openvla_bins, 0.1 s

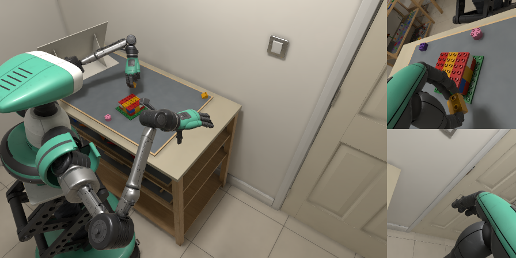R -3 8 1011, 20 55 81, 78 -59 20, 96, tips 15 -12 123, 21 106 124, 4 106 125, -13 107 122, -28 104 102. L -334 -249 1562, -1 69 73, -3 -73 68, 26, tips 15 -26 124, 24 -66 126, 7 -67 125, -10 -42 56, -22 -42 51. Base. Camera 1071, 2 -69 -73

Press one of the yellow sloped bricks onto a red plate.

128 128 128 128 128 128 255 128 128 128 128 128 128 128 128 128 128 128 128 128 128 128 126 135 120 127 145 146 30 128 128 128 128 128 128 128 128 128 128 128 128 128 128 128 128 128 128
